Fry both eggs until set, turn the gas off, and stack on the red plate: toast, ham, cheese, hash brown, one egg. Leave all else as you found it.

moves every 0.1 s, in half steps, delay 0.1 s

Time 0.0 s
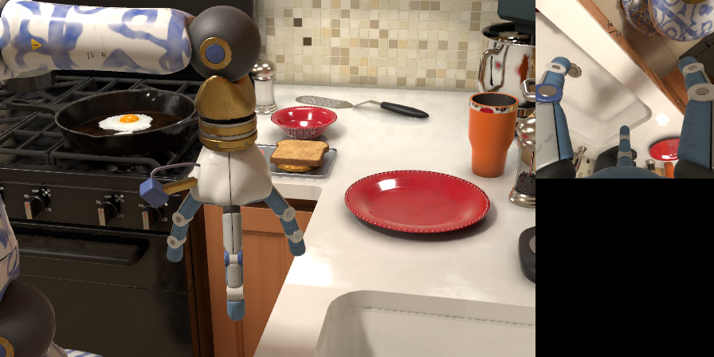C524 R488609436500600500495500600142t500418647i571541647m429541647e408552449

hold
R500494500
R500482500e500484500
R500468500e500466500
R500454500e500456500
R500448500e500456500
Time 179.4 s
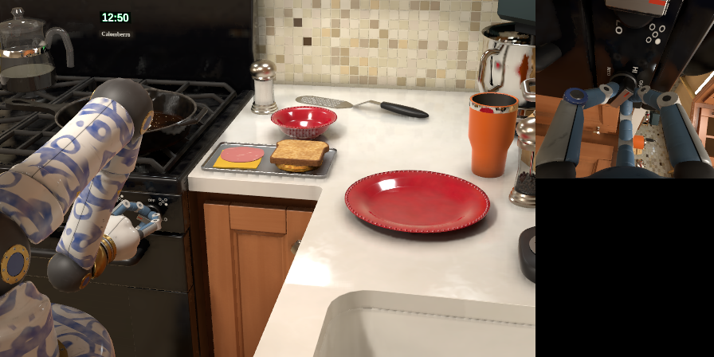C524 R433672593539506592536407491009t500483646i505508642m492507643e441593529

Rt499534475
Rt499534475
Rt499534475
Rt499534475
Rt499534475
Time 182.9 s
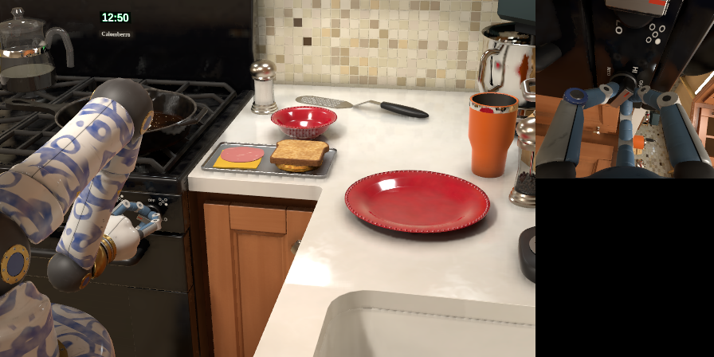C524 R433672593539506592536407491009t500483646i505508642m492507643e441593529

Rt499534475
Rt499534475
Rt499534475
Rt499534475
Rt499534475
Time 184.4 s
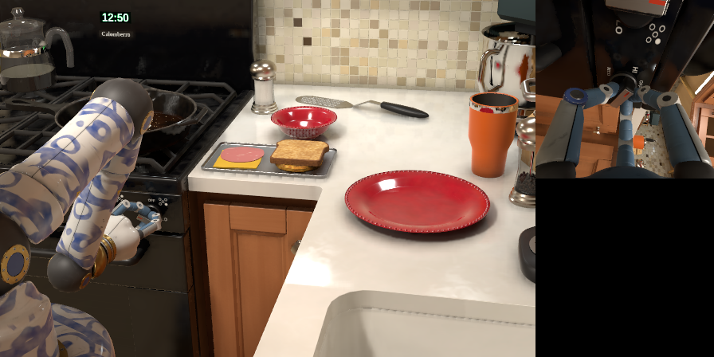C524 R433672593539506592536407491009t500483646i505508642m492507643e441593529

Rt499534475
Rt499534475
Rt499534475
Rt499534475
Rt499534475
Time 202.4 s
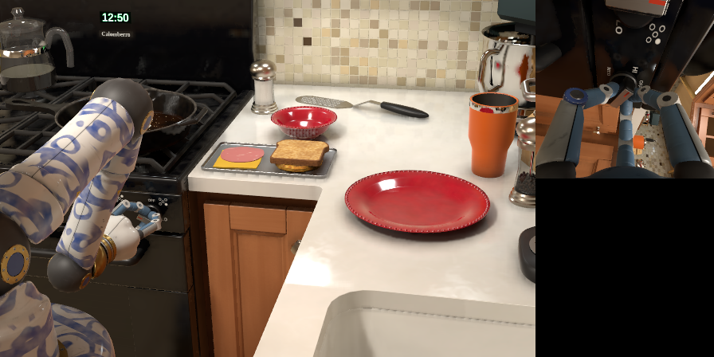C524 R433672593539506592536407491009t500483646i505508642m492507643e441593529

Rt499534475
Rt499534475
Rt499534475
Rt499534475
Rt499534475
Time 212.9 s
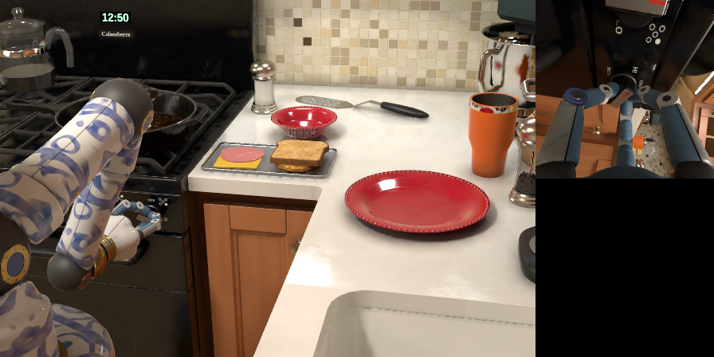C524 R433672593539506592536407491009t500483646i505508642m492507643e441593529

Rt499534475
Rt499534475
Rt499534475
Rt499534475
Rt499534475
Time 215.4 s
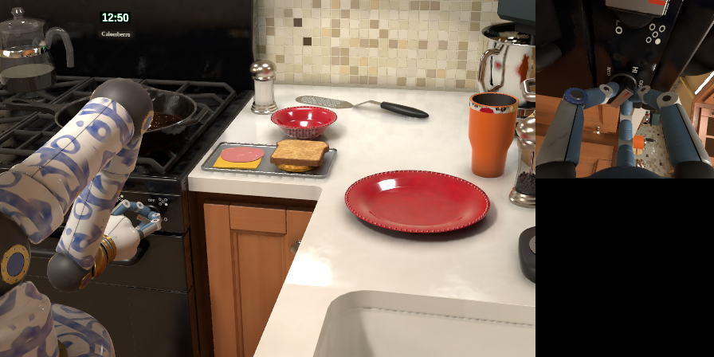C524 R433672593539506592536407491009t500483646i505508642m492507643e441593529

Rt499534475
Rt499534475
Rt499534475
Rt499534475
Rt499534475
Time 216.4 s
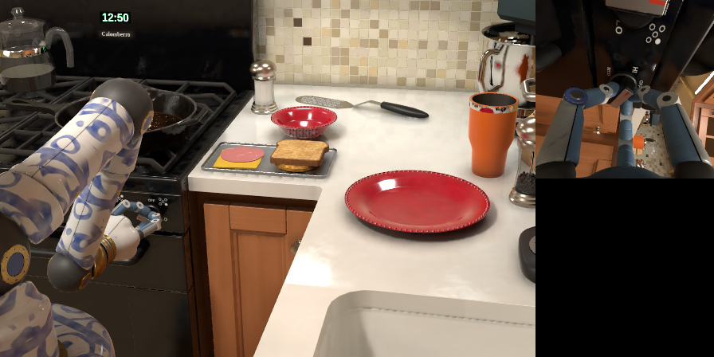C524 R433672593539506592536407491009t500483646i505508642m492507643e441593529

Rt499534475
Rt499534475
Rt499534475
Rt499534475
Rt499534475
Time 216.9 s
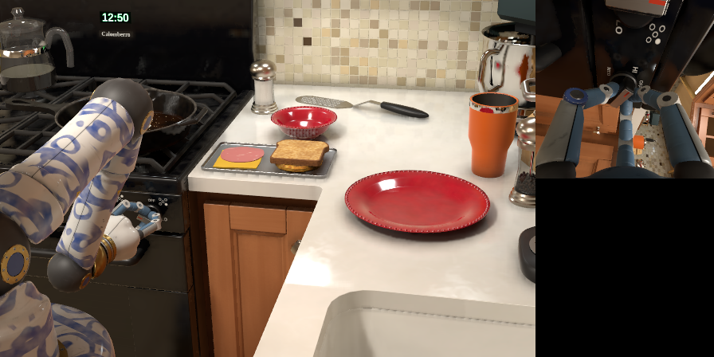C524 R433672593539506592536407491009t500483646i505508642m492507643e441593529

Rt499534475
Rt499534475
Rt499534475
Rt499534475
Rt499534475
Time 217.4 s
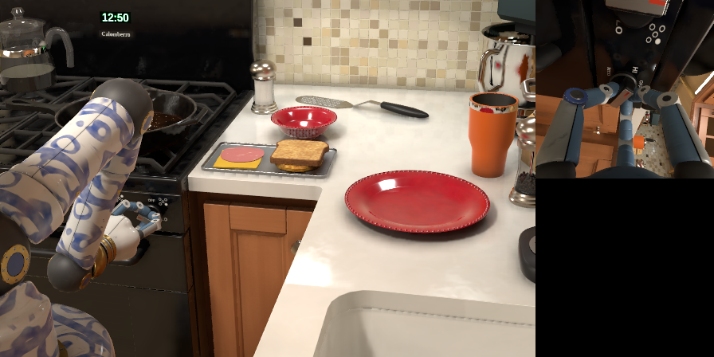C524 R433672593539506592536407491009t500483646i505508642m492507643e441593529

Rt499534475
Rt499534475
Rt499534475
Rt499534475
Rt499534475
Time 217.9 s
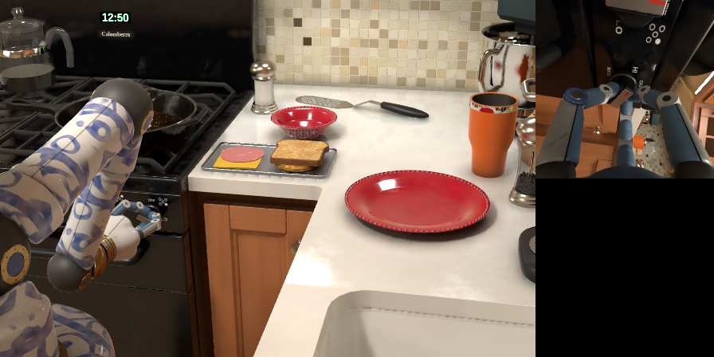C524 R433672593539506592536407491009t500483646i505508642m492507643e441593529

Rt499534475
Rt499534475
Rt499534475
Rt499534475
Rt499534475
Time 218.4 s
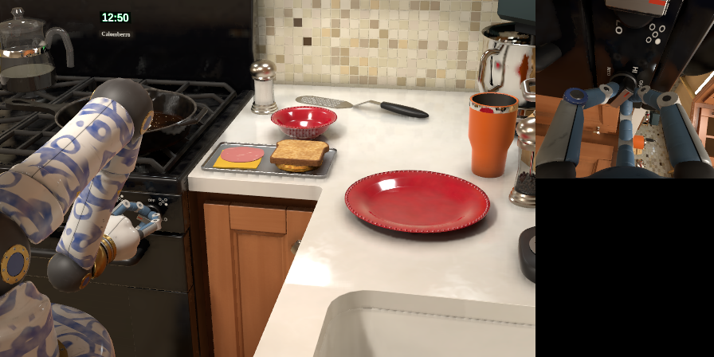C524 R433672593539506592536407491009t500483646i505508642m492507643e441593529

Rt499534475
Rt499534475
Rt499534475
Rt499534475
Rt499534475
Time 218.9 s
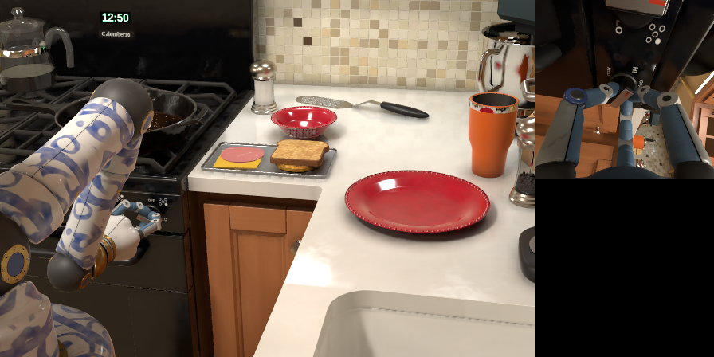C524 R433672593539506592536407491009t500483646i505508642m492507643e441593529

Rt499534475
Rt499534475
Rt499534475
Rt499534475
Rt499534475
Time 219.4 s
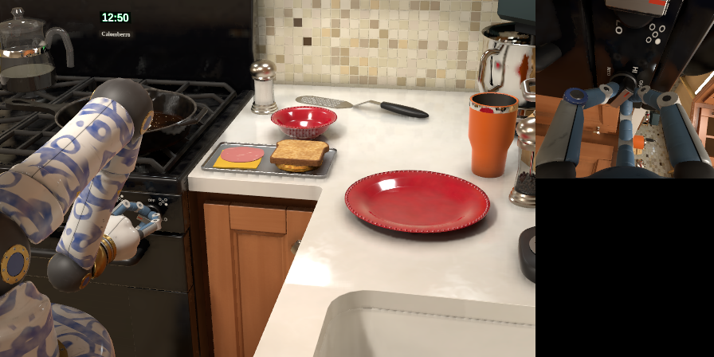C524 R433672593539506592536407491009t500483646i505508642m492507643e441593529

Rt499534475
Rt499534475
Rt499534475
Rt499534475
Rt499534475
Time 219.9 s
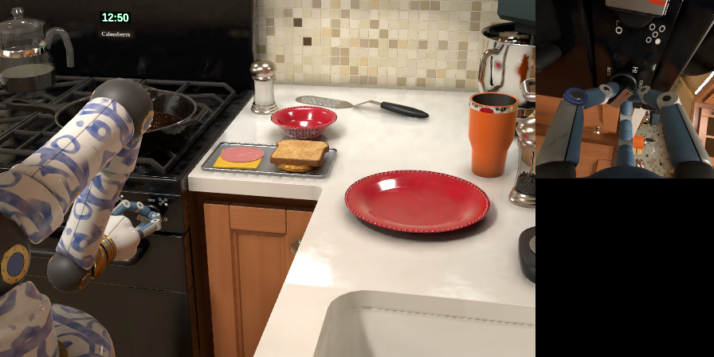C524 R433672593539506592536407491009t500483646i505508642m492507643e441593529

Rt499534475
Rt499534475
Rt499534475
Rt499534475
Rt499534475
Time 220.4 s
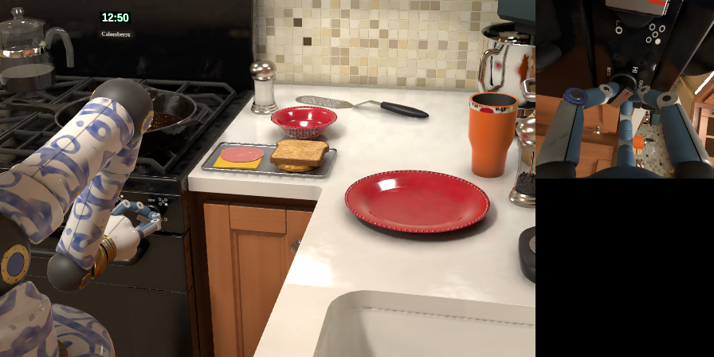C524 R433672593539506592536407491009t500483646i505508642m492507643e441593529

Rt499534475
Rt499534475
Rt499534475
Rt499534475
Rt499534475
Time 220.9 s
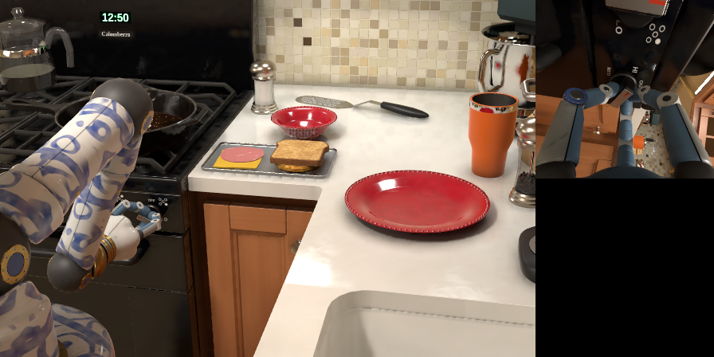C524 R433672593539506592536407491009t500483646i505508642m492507643e441593529

Rt499534475
Rt499534475
Rt499534475
Rt499534475
Rt499534475
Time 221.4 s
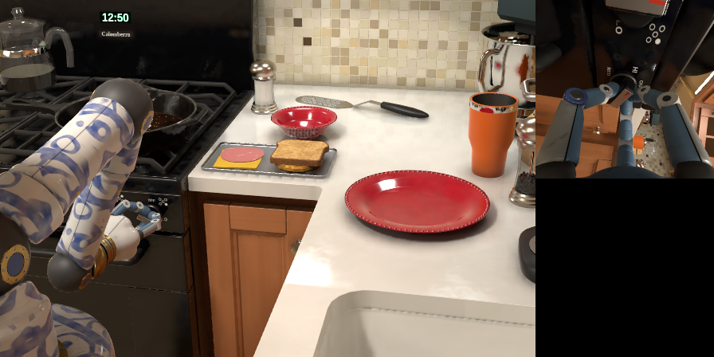C524 R433672593539506592536407491009t500483646i505508642m492507643e441593529

Rt499534475
Rt499534475
Rt499534475
Rt499534475
Rt499534475
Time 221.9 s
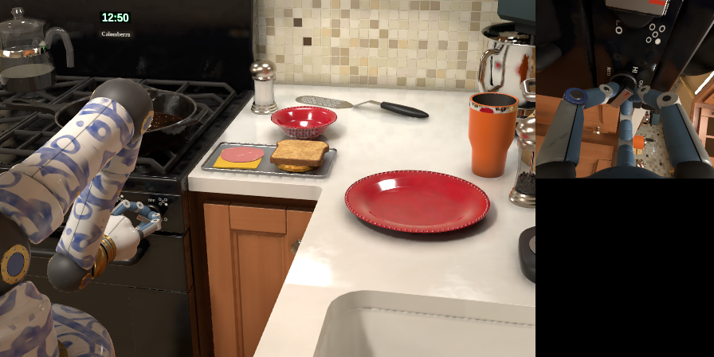C524 R433672593539506592536407491009t500483646i505508642m492507643e441593529

Rt499534475
Rt499534475
Rt499534475
Rt499534475
Rt499534475
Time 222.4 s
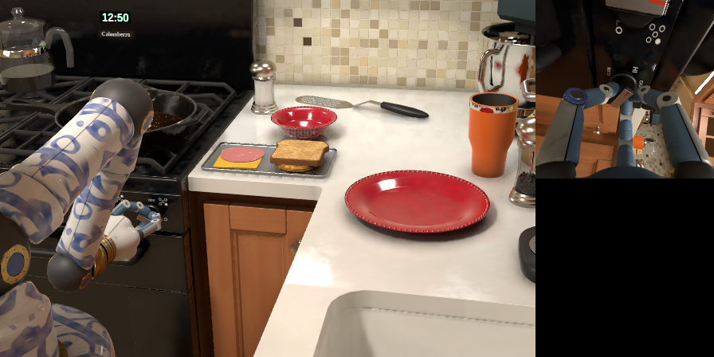C524 R433672593539506592536407491009t500483646i505508642m492507643e441593529

Rt499534475
Rt499534475
Rt499534475
Rt499534475
Rt499534475
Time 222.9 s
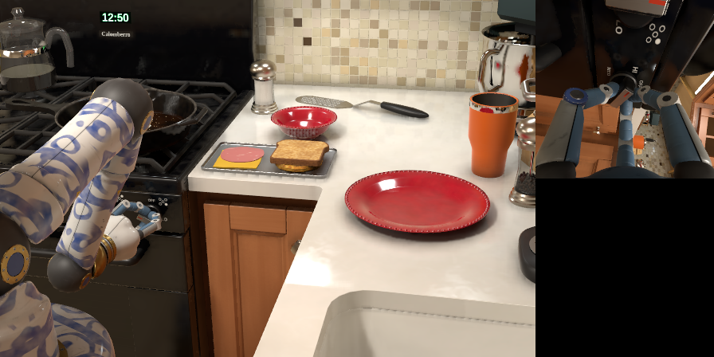C524 R433672593539506592536407491009t500483646i505508642m492507643e441593529

Rt499534475
Rt499534475
Rt499534475
Rt499534475
Rt499534475
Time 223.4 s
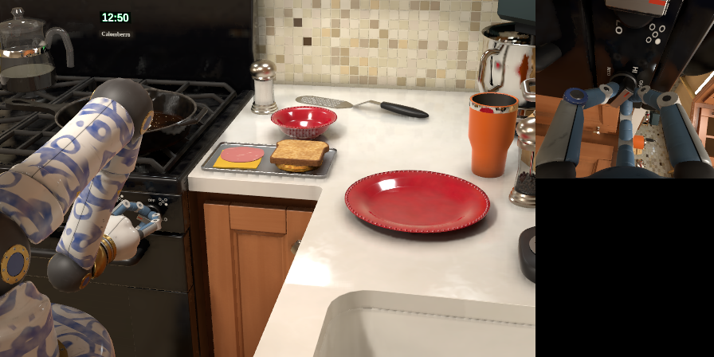C524 R433672593539506592536407491009t500483646i505508642m492507643e441593529

Rt499534475
Rt499534475
Rt499534475
Rt499534475
Rt499534475
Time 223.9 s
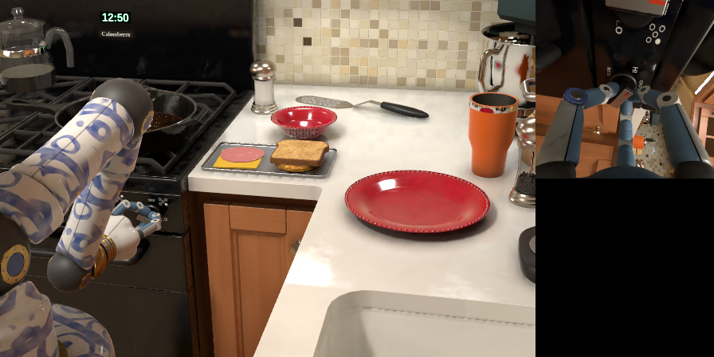C524 R433672593539506592536407491009t500483646i505508642m492507643e441593529

Rt499534475
Rt499534475
Rt499534475
Rt499534475
Rt499534475
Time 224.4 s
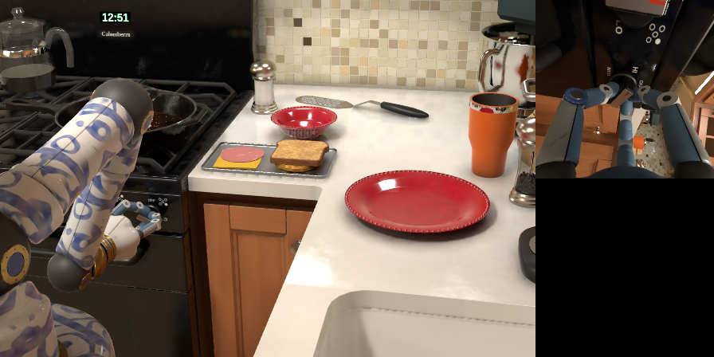C524 R433672593539506592536407491009t500483646i505508642m492507643e441593529

Rt499534475
Rt499534475
Rt499534475
Rt499534475
Rt499534475
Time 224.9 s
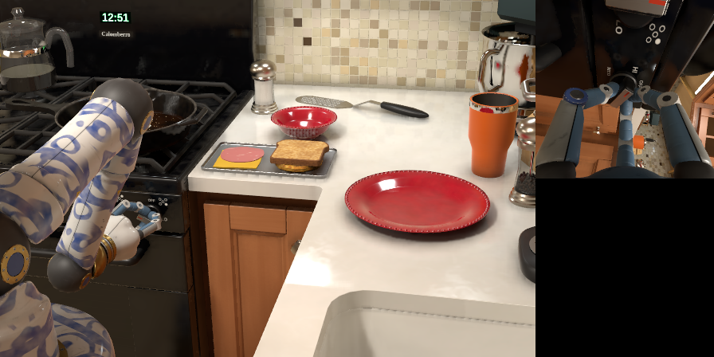C524 R433672593539506592536407491009t500483646i505508642m492507643e441593529

Rt499534475
Rt499534475
Rt499534475
Rt499534475
Rt499534475
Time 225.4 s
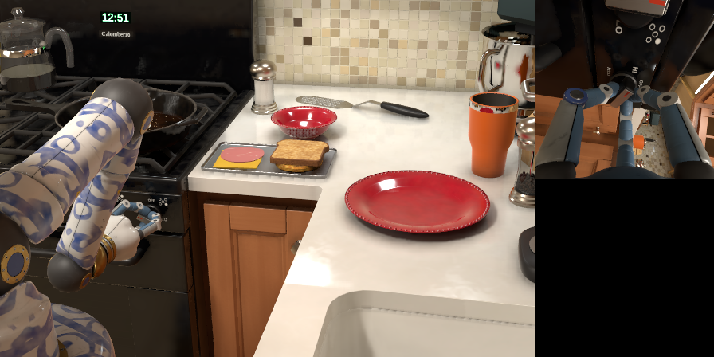C524 R433672593539506592536407491009t500483646i505508642m492507643e441593529

Rt499534475
Rt499534475
Rt499534475
Rt499534475
Rt499534475
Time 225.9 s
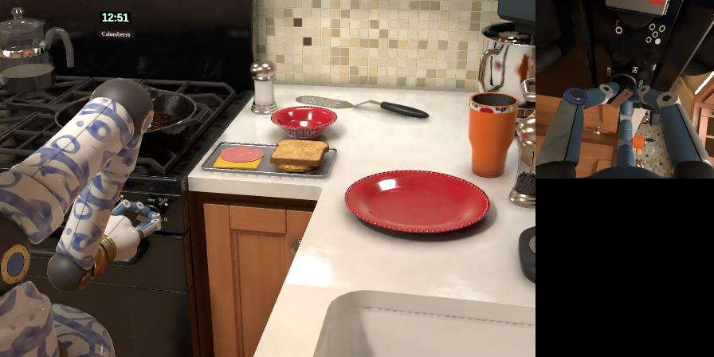C524 R433672593539506592536407491009t500483646i505508642m492507643e441593529

Rt499534475
Rt499534475
Rt499534475
Rt499534475
Rt499534475
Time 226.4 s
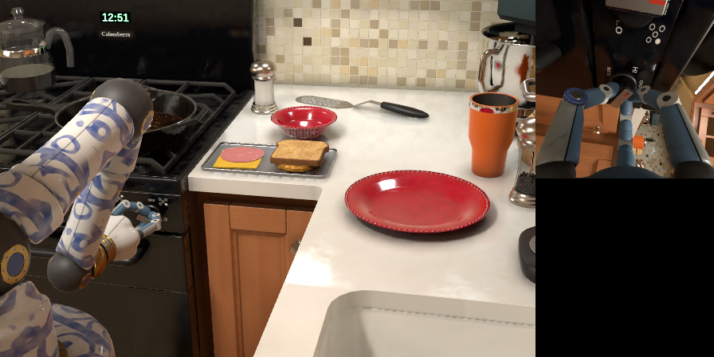C524 R433672593539506592536407491009t500483646i505508642m492507643e441593529

Rt499534475
Rt499534475
Rt499534475
Rt499534475
Rt499534475
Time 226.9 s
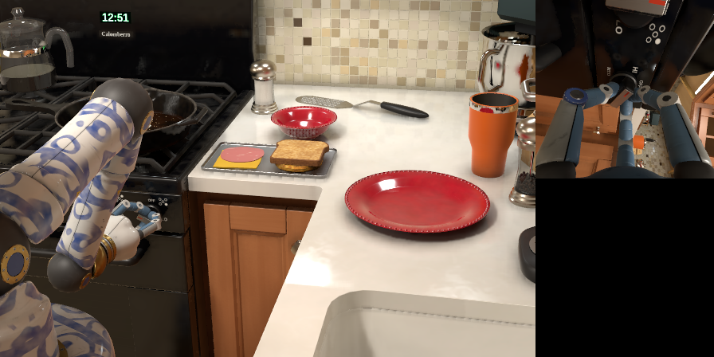C524 R433672593539506592536407491009t500483646i505508642m492507643e441593529

Rt499534475
Rt499534475
Rt499534475
Rt499534475
Rt499534475
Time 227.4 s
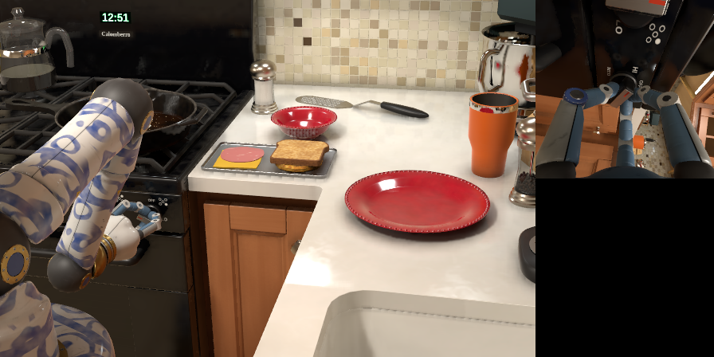C524 R433672593539506592536407491009t500483646i505508642m492507643e441593529

Rt499534475
Rt499534475
Rt499534475
Rt499534475
Rt499534475
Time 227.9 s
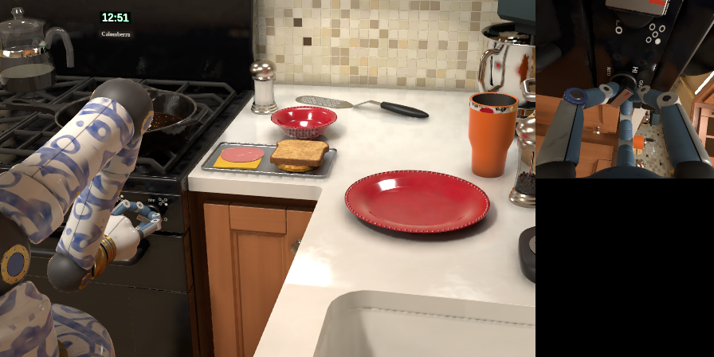C524 R433672593539506592536407491009t500483646i505508642m492507643e441593529

Rt499534475
Rt499534475
Rt499534475
Rt499534475
Rt499534475
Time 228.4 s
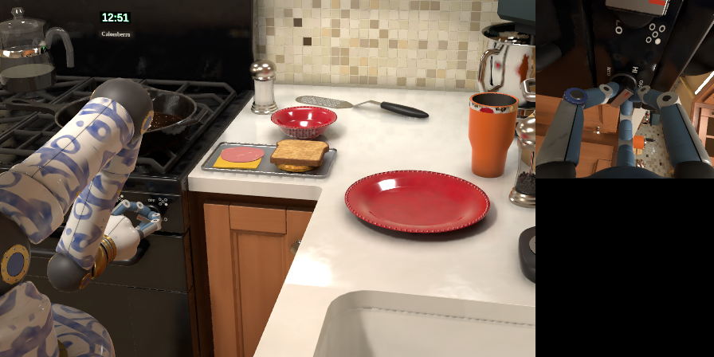C524 R433672593539506592536407491009t500483646i505508642m492507643e441593529

Rt499534475
Rt499534475
Rt499534475
Rt499534475
Rt499534475
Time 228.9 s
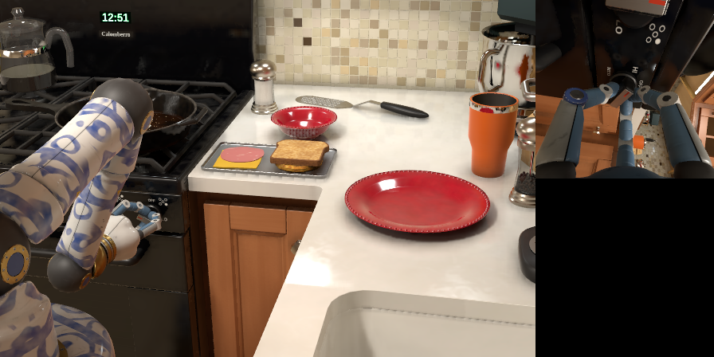C524 R433672593539506592536407491009t500483646i505508642m492507643e441593529

Rt499534475
Rt499534475
Rt499534475
Rt499534475
Rt499534475
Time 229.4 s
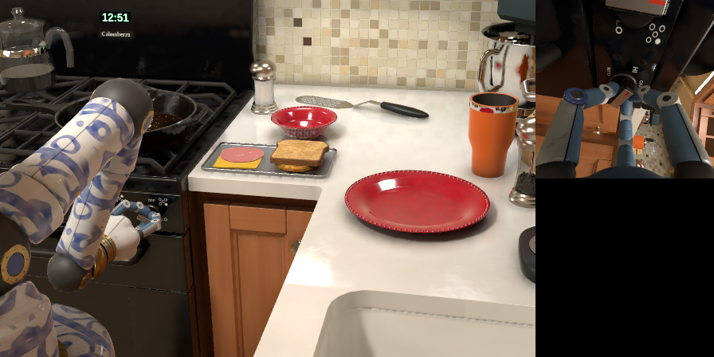C524 R433672593539506592536407491009t500483646i505508642m492507643e441593529

Rt499534475
Rt499534475
Rt499534475
Rt499534475
Rt499534475
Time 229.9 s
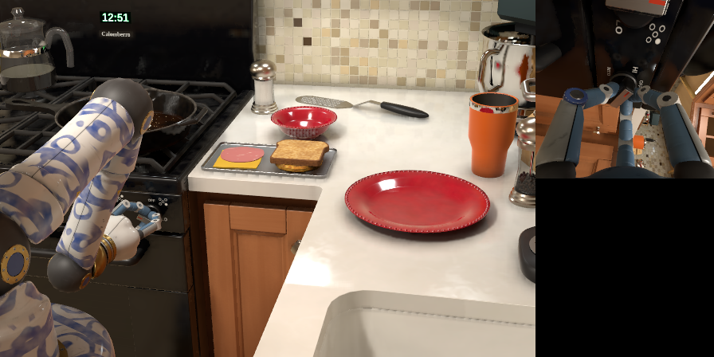C524 R433672593539506592536407491009t500483646i505508642m492507643e441593529

Rt499534475
Rt499534475
Rt499534475
Rt499534475
Rt499534475
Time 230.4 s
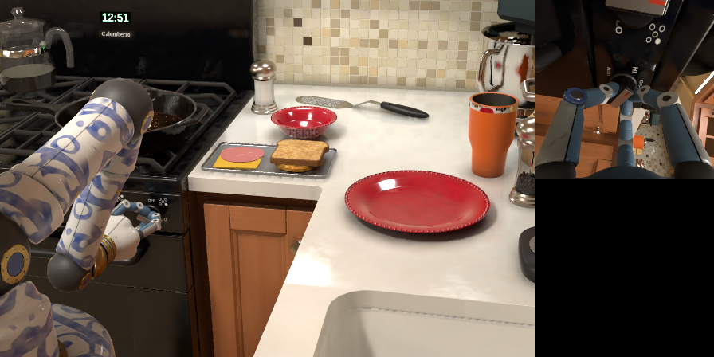C524 R433672593539506592536407491009t500483646i505508642m492507643e441593529

Rt499534475
Rt499534475
Rt499534475
Rt499534475
Rt499534475
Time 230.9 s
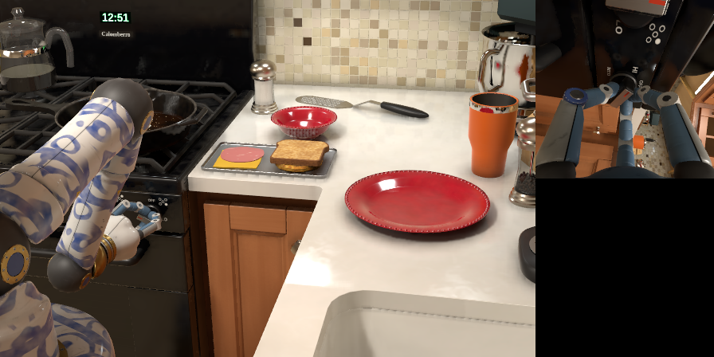C524 R433672593539506592536407491009t500483646i505508642m492507643e441593529

Rt499534475
Rt499534475
Rt499534475
Rt499534475
Rt499534475
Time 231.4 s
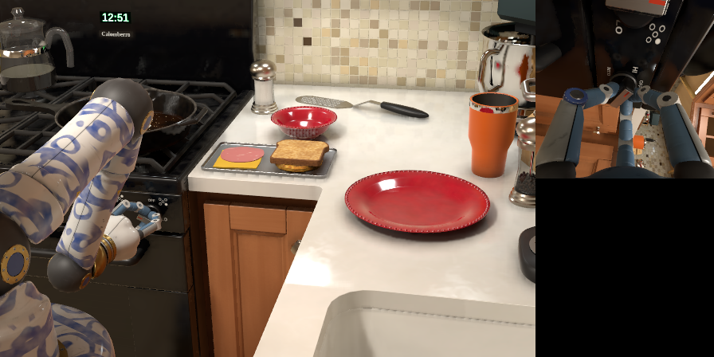C524 R433672593539506592536407491009t500483646i505508642m492507643e441593529

Rt499534475
Rt499534475
Rt499534475
Rt499534475
Rt499534475
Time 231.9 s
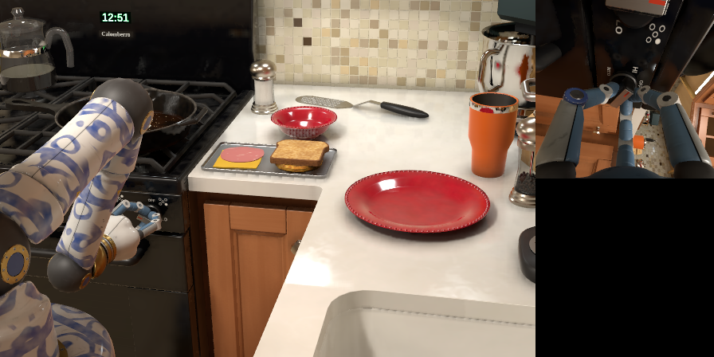C524 R433672593539506592536407491009t500483646i505508642m492507643e441593529

Rt499534475
Rt499534475
Rt499534475
Rt499534475
Rt499534475
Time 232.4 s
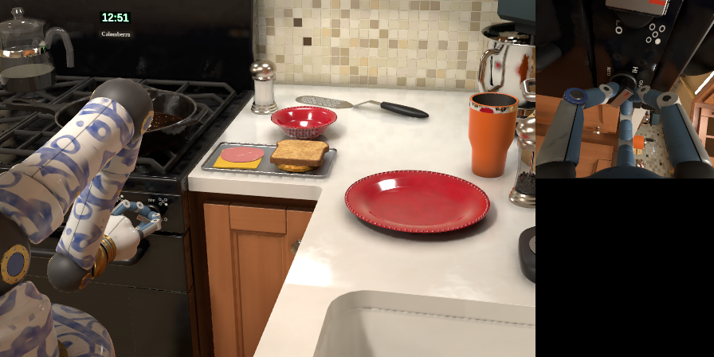C524 R433672593539506592536407491009t500483646i505508642m492507643e441593529

Rt499534475
Rt499534475
Rt499534475
Rt499534475
Rt499534475
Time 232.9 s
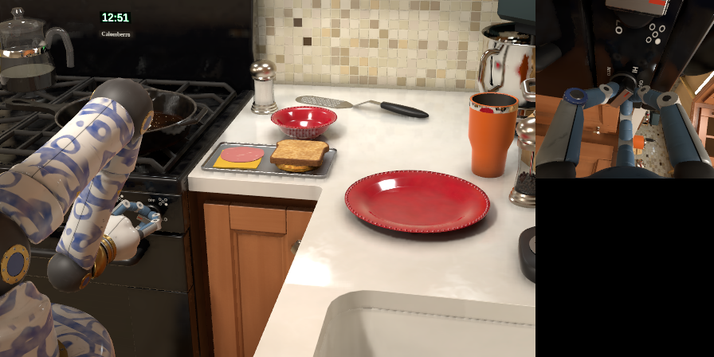C524 R433672593539506592536407491009t500483646i505508642m492507643e441593529

Rt499534475
Rt499534475
Rt499534475
Rt499534475
Rt499534475
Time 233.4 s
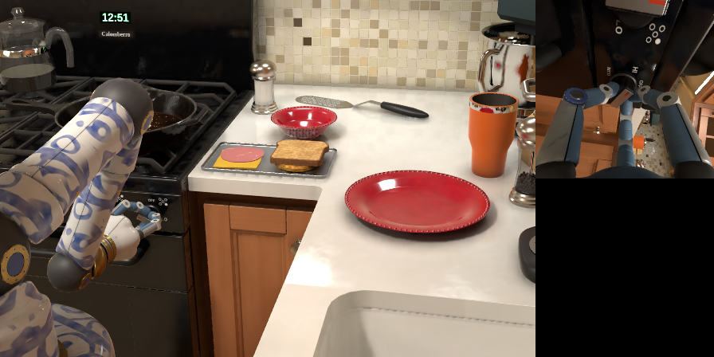C524 R433672593539506592536407491009t500483646i505508642m492507643e441593529

Rt499534475
Rt499534475
Rt499534475
Rt499534475
Rt499534475
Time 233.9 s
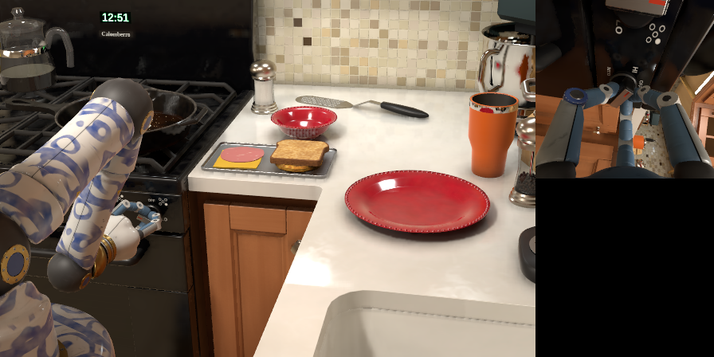C524 R433672593539506592536407491009t500483646i505508642m492507643e441593529

Rt499534475
Rt499534475
Rt499534475
Rt499534475
Rt499534475
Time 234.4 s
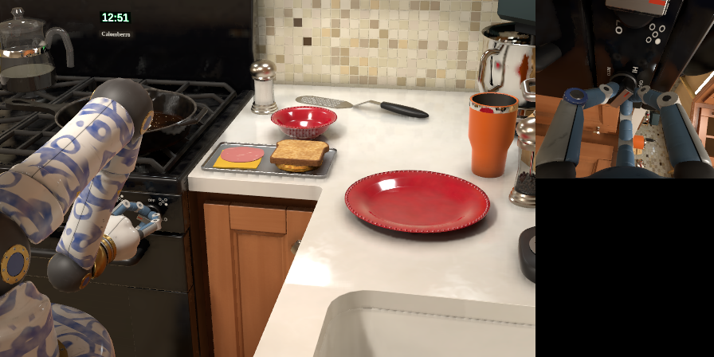C524 R433672593539506592536407491009t500483646i505508642m492507643e441593529

Rt499534475
Rt499534475
Rt499534475
Rt499534475
Rt499534475
